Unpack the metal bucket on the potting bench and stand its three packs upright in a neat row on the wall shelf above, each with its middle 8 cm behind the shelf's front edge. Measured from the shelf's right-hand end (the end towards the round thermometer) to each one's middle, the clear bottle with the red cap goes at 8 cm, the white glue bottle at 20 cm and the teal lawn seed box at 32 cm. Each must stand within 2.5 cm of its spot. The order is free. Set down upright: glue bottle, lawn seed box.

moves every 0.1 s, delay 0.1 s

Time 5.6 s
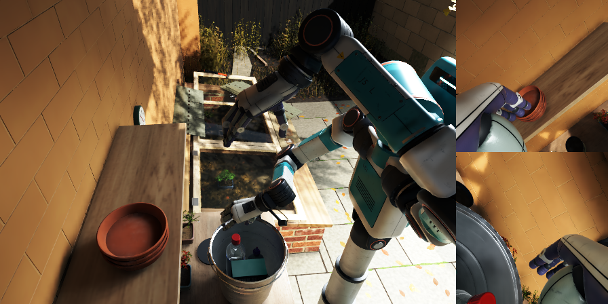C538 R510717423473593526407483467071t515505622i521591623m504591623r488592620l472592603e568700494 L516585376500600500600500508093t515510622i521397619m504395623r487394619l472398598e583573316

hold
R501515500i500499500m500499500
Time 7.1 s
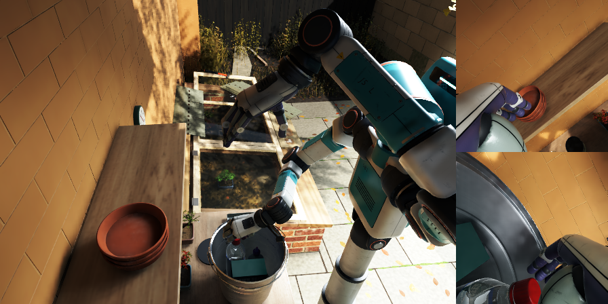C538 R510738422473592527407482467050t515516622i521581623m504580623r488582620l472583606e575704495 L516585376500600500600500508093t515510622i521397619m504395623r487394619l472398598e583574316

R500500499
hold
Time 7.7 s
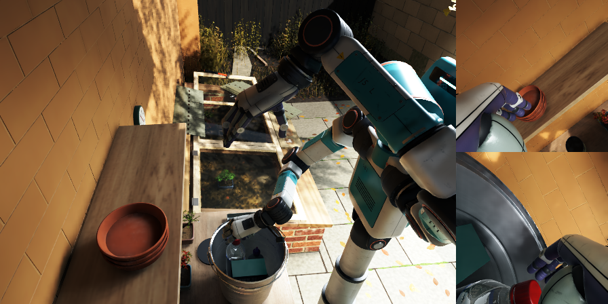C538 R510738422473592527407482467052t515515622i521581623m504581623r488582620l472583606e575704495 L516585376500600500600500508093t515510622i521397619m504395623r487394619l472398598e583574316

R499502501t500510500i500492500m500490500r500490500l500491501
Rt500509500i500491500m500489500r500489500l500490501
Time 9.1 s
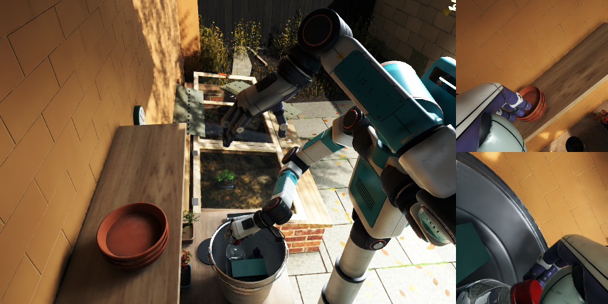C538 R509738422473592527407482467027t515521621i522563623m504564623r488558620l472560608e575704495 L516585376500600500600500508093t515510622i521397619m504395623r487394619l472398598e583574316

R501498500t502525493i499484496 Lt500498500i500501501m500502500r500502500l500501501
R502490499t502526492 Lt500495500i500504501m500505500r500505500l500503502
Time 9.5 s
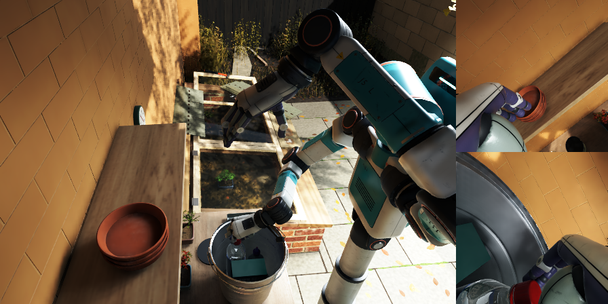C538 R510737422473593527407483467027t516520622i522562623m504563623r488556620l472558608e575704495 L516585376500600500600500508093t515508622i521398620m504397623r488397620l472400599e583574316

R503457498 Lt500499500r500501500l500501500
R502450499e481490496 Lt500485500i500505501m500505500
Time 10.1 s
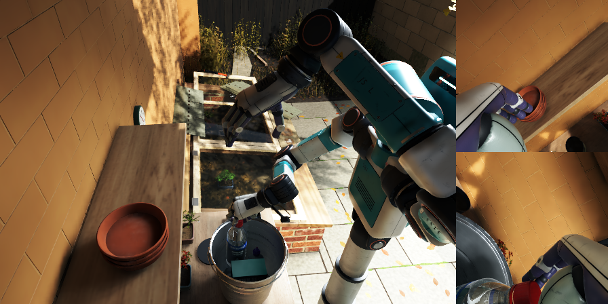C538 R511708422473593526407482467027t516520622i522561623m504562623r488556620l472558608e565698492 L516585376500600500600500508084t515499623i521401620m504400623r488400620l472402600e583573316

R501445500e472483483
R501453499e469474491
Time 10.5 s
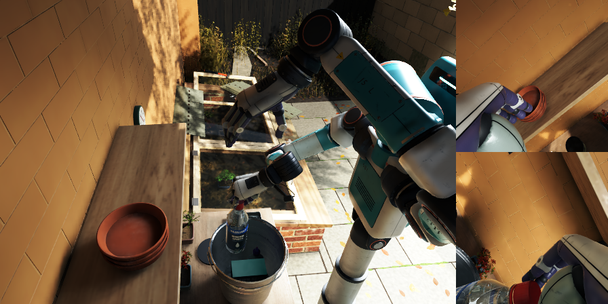C538 R511686421473593526407482467027t516520622i522561623m504562623r488556620l472558608e553690486 L516585376500600500600500508089t515504622i521401620m504400623r488400620l473404601e583573316

R499459505e469430520 L501511503500502500500
R498451507e477432515 L502528506500506499500
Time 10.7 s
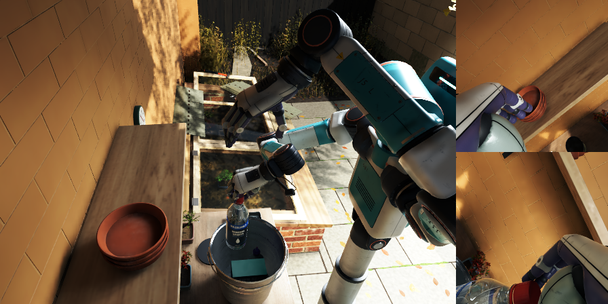C538 R510678421472592527407482467027t516520622i522561623m504562623r488556620l472558608e544675491 L516585376500600500600500508089t515505622i521401620m504400623r488400620l473404601e583573316

R496446510e486436515 L503542507501510499500
R493446513e494439518 L503550508501512499500
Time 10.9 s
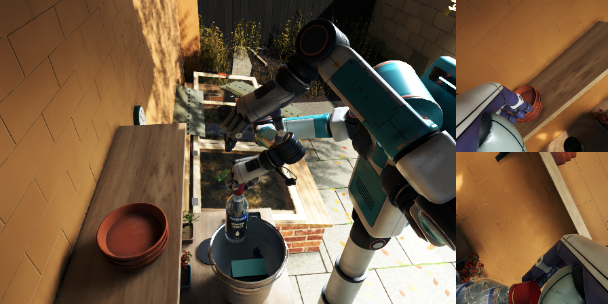C538 R510668423472592527407482467027t516520622i522561623m504562623r488556620l472558608e539660494 L516591377501600500600499504089t515505622i521401620m504400623r488400620l473404601e582576314

R491447516e502438521 L503553509501514498500
R491448518e509442522 L503553511502516498500e495514490
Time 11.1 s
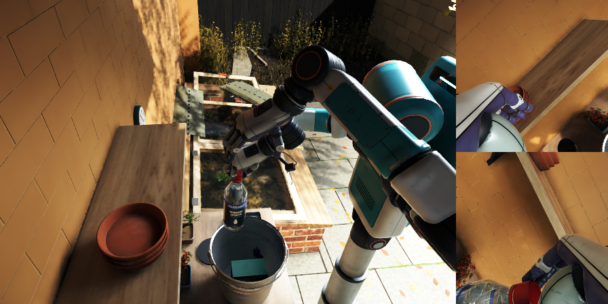C538 R508654426473592527407482467027t516520622i522561623m504562623r488556620l472558608e538640500 L517606379502600500600498492089t515505622i521401620m504400623r488400620l473404601e580583308

R490447519e514445522 L503551511502518498500e491527484
R491448520e518448520 L504550509502519498500e486535484
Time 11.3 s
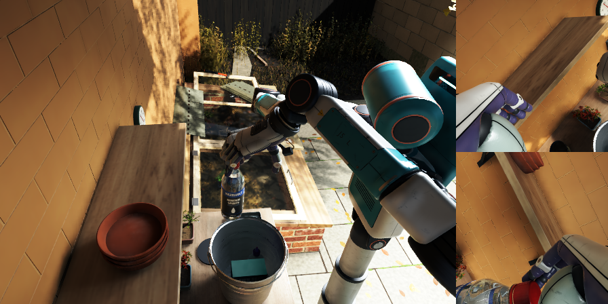C538 R506646430473592527407482467027t516520622i522561623m504562623r488556620l472558608e539633503 L516615381503600501598497482089t515505622i521401620m504400623r488400620l473404601e580584306

R490447519500500500500e520454517 L503549508502518498500e489531487
R491447519e515466510 L504547509502518498500e490526491
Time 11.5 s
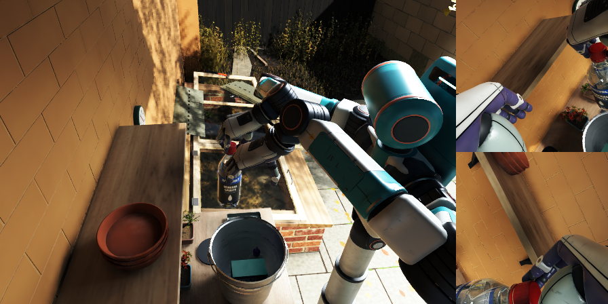C538 R503635434473593527407483467027t516520622i522561623m504562623r488556620l472558608e543622507 L517626384505600502595496468089t515505622i521401620m504400623r488400620l473404601e577592303

R491448519e510477504 L504546510501519498500e489526493
R489448518 L502545509502519498500e490525495
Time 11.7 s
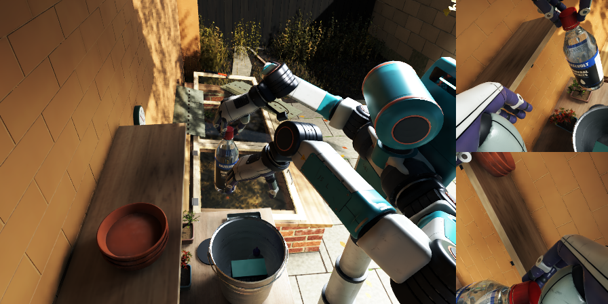C538 R501621440473593527407483467027t516520622i522561623m504562623r488556620l472558608e548612510 L518639386507600502587494452089t515505622i521401620m504400623r488400620l473404601e573601300

R486449518 L501545508502518498500
R484450518 L501544508502518498500
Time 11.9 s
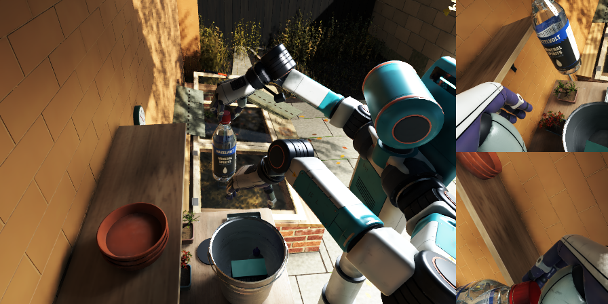C538 R498610444473593527407483467027t516520622i522561623m504562623r488556620l472558608e549608510 L518650389509600502579494439089t515505622i521401620m504400623r488400620l473404601e571607299

R481452518 L503544510502518498500
R477455519 L503545511501518498500
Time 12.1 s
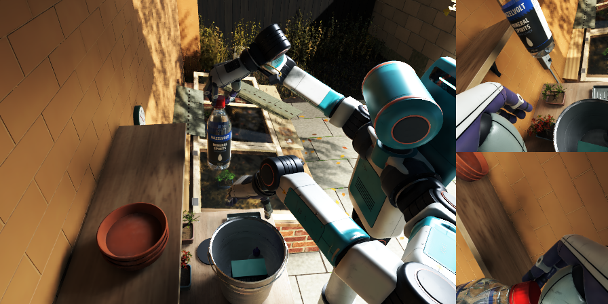C538 R494599448474593527407483467027t516520622i522561623m504562623r488556620l472558608e549604508 L519660390511599502570493429089t515505622i521401620m504400623r488400620l473404601e568613299

R471459519 L503546512501519498500e485524506
R464464516 L503546512502519498500e485524508
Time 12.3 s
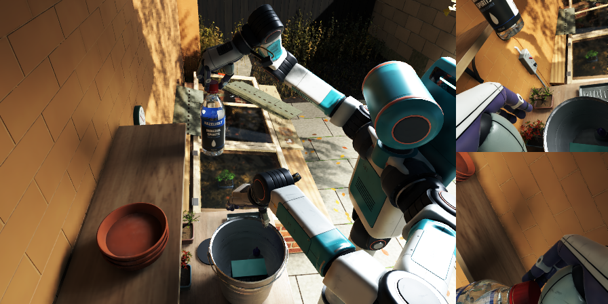C538 R488590452474593527407483467027t516520622i522561623m504562623r488556620l472558608e549600504 L519670393513599500559493419089t515505622i521401620m504400623r488400620l473404601e564618301

R457473512 L502548512502518498500e483528511
R452483509 L503550512502518498500e484531511
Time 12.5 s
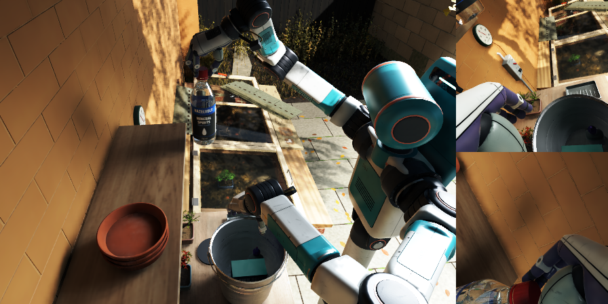C538 R479583456474593526407483467027t516520622i522561623m504562623r488556620l472558608e547597499 L520680396515599500546493412089t515505622i521401620m504400623r488400620l473404601e560624303

R450492506 L503552511501517499500e485532514
R451499504 L503553510501516499500e485533516
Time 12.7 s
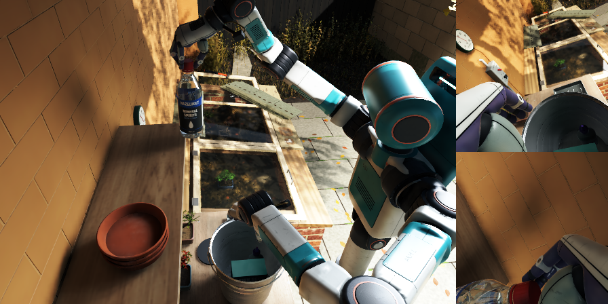C538 R470581457474593526407484467027t516520622i522561623m504562623r488556620l472558608e546596496 L520689398516599499536493407089t515505622i521401620m504400623r488400620l473404601e559628305

R458504502 L503553508501515499500e489534514
R466508501 L502552505501513499500e491535515
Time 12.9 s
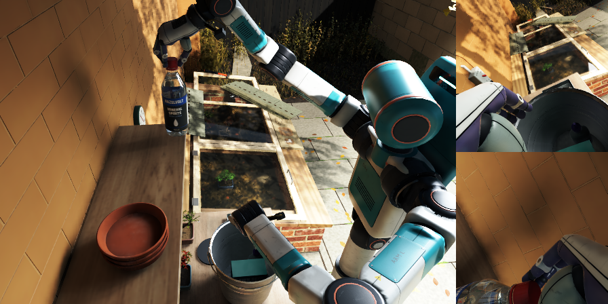C538 R459580458474593526407484467027t516520622i522561623m504562623r488556620l472558608e544594489 L520701400517599498524494403089t515505622i521401620m504400623r488400620l473404601e555635308

R479510500 L502544502501510499500e495528511
R491512499 L502535501501506500500e497521509
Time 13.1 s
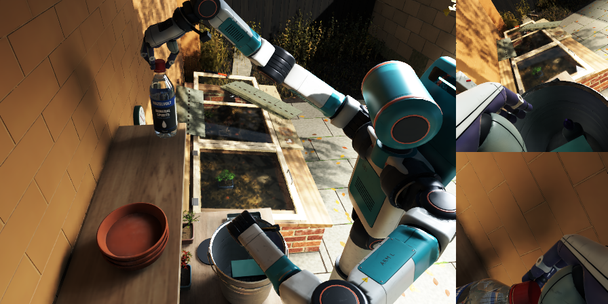C538 R451583459474593527407484467027t516520622i522561623m504562623r488556620l472558608e542594483 L521713401518598497514494401089t515505622i521401620m504400623r488400620l473404601e553643311

R499508499 L502521501
L501507500
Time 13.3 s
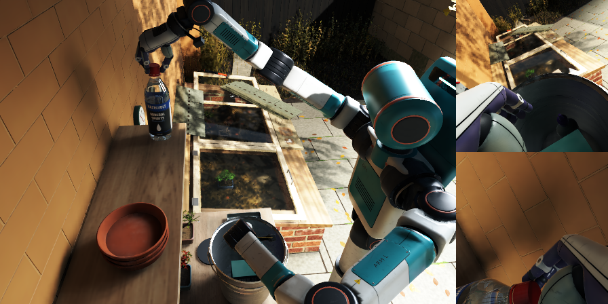C538 R448586459473593527407483467027t516520622i522561623m504562623r488556620l472558608e541596483 L521722402518598496509495400089t515505622i521401620m504400623r488400620l473404601e552649314

hold
L501499499500500500500
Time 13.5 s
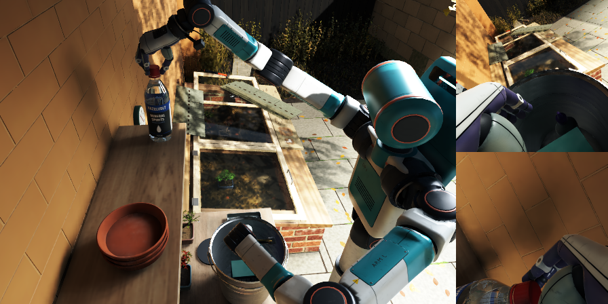C538 R448586459473593527407483467027t515520622i522561623m504562623r488556620l472558608e541596483 L521723402518598496509495401089t515505622i521401620m504400623r488400620l473404601e552649314

R500501500t502526492i499488497m500492497 Ll499495498
R500502501t501512498i499495499m500496499 L500506501m500499500r500502500l499497499
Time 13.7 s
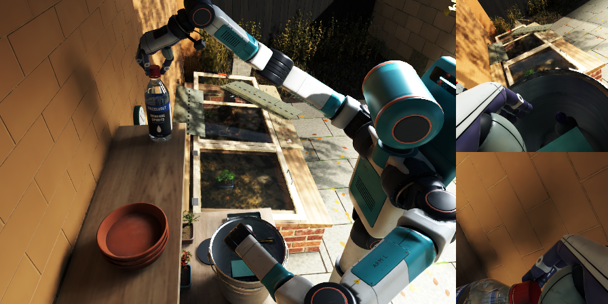C538 R448586458473592527407483467027t515520622i522561623m504562623r488556620l472558608e541596483 L521723401518598497509495400089t515505622i521401620m504400623r488400620l473404601e552649314

R501502501t500499500i500501500m501500500 L501516501t500489501i500505501m500502500l500501501
Rm500501500r500501500l500501500 L501524500t500498500i500502501m500501500l500499500
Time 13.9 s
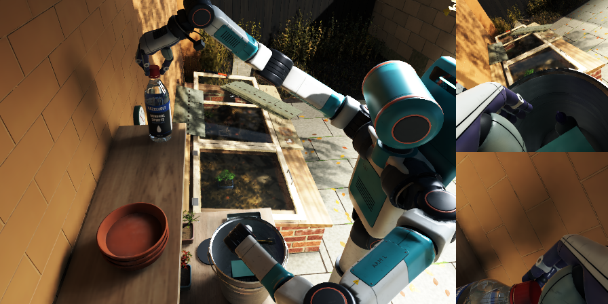C538 R448586458473592527407482467028t515519622i521562623m504563623r488556620l472558608e540596484 L521725402518598496509495400089t515504622i521401620m504400623r488401620l472401600e552652315

R500503500t500499500 L500528500t500495501i500502501l500501500
Ri500501500m500501500r500502500l500502500 L499531501t501484500i500508502m500505500l500501501
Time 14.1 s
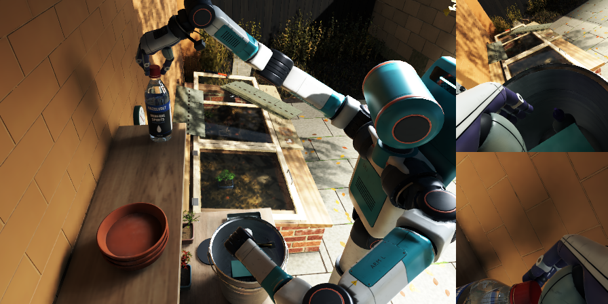C538 R448587458473592527407482467031t515518622i522563623m504564624r488556620l472559608e540596484 L521731402518598496508495400082t515500623i521404621m504401623r488402620l472402600e553655316

Rt500498499i500501500m500502499r500503500l500503500 L500533501t500503500i500499500m500501500l500501501e499517509
Rt501496499i500506500m500507499r500507500l501505500 L501532500t500506499l500502501
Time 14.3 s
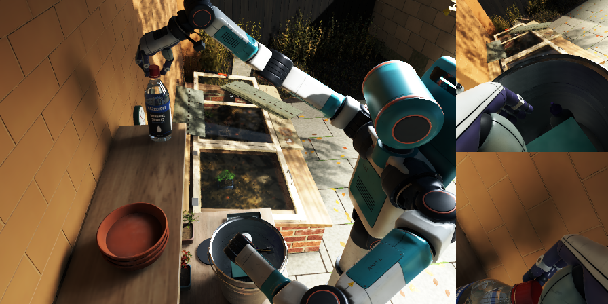C538 R448587458473592527407482467031t515518622i522563623m504564624r488557620l472559608e540597484 L521737402518598497509495400077t515496623i521405622m504402623r488402620l472402600e553658317

Rt500495500i500514500m500513499r500511500l500509500 L501529500i500495499l500501500
R501492500t500495500i499518498m500516499r500513500l500516499 L500525500
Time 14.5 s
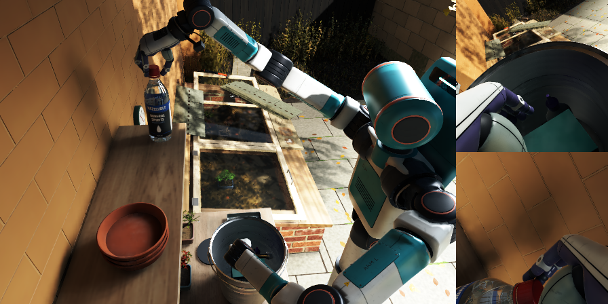C538 R448587459473593527407483467038t516515621i522567623m504569623r488562620l473563608e540597484 L521746402518598496508495400082t515500623i521404621m504403623r488402620l472403601e553664320

R502484500t499494501i499516499m500513500r500517500l499517498 L500521500
R503477499t500492500i499510500m500511500l500517497 L501516500
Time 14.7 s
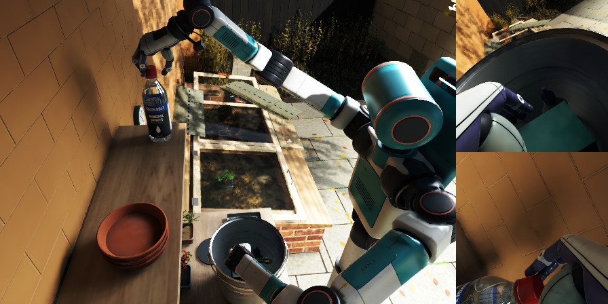C538 R448585459473593527407483467052t515512622i521579622m504580622r488570620l472573608e541594481 L520751402518598496508495400084t515502622i521403621m504402623r488402620l472404601e553667321

R503473499t500492500i500506501r500514500l500512497 L502511499
R503479499t500495499r500510499 L501506499
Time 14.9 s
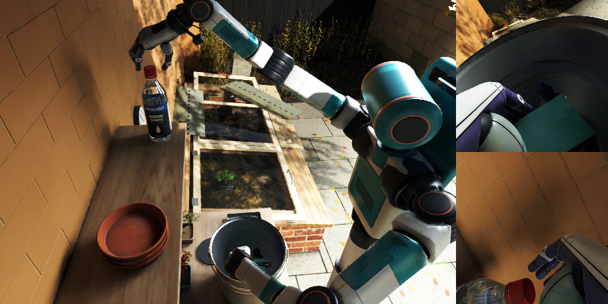C538 R448580458473593527407483467064t515508622i521586623m504586623r488579620l472583606e542590475 L521755402518598497509495401084t515502622i521403621m504402623r488402620l472404601e554669322

R501492500t500499500 L500503500
Rt500502500l501500500
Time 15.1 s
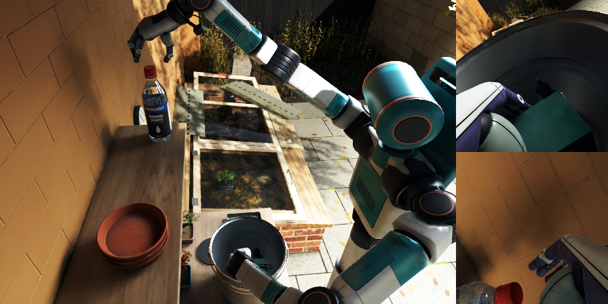C538 R449576458473593527407483467069t515505622i521588623m504588623r488587620l472587604e543588473 L521756401518598497509495400084t515502622i521403621m504402623r488402620l472404601e554669322

Rr500501500
hold
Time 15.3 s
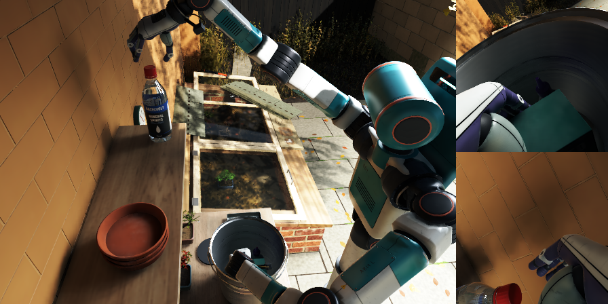C538 R448577459473593527407483467067t515506622i521588623m504588623r488588619l472587604e543588473 L521756402518598497509495400084t515502622i521403621m504402623r488402620l472404601e554669322

R502499499
R501499498 L501499499
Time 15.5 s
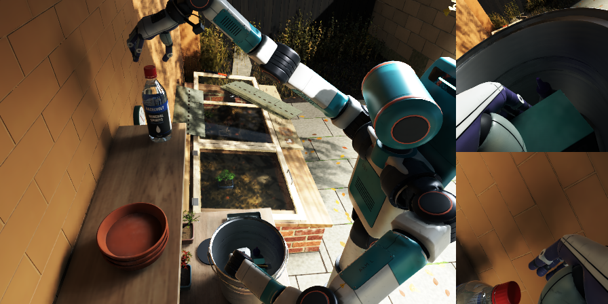C538 R449577459473593527407483467067t515507622i521588623m504588623r488588619l473587605e543588473 L521756402518598496508495400084t515502622i521403621m504402623r488402620l472404601e554669322

L501498499
hold
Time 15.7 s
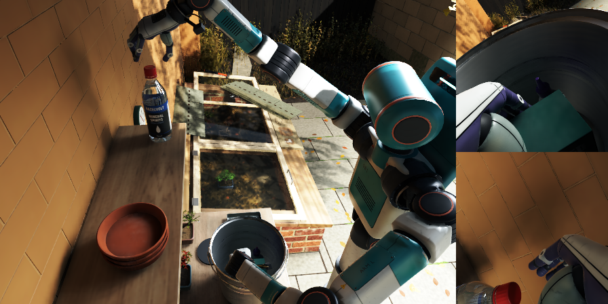C538 R449577458473592527407483467066t515507622i521588623m504588623r488588619l473587605e543588473 L521756402518598497509495400084t515502622i521403621m504402623r488402620l472404601e554669322

hold
hold
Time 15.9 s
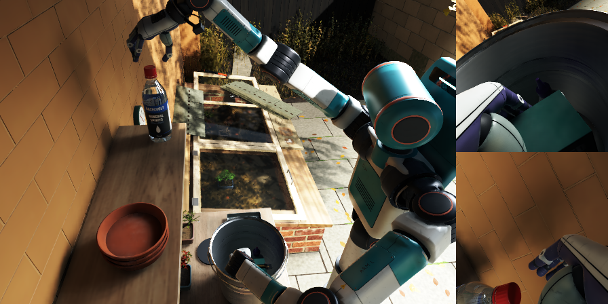C538 R448577459473593527407483467066t515507622i521588623m504588623r488588619l473587605e543588473 L521756402518598496509495400084t515502622i521403621m504402623r488402620l472404601e554669322

R516498502 L501501499t500499500i500502501m500501500r500502500l500496498
R532497504499500500500 L500502500t500495500i500505501m500504500r500505500l500498500
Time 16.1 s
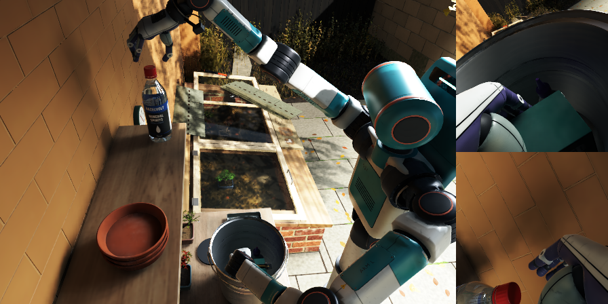C538 R449576458473593527407483467066t515507622i521588623m504588623r488588619l473587605e543589477 L521756401518598497509495400084t515502622i521403621m504402623r488402620l472404601e554669322

R542496510495503500500 Lt500492500i500508502m500508500r500508500l500502501
R546496511491505499500 Lt500489500i500510502m500510500r500510500l500506503
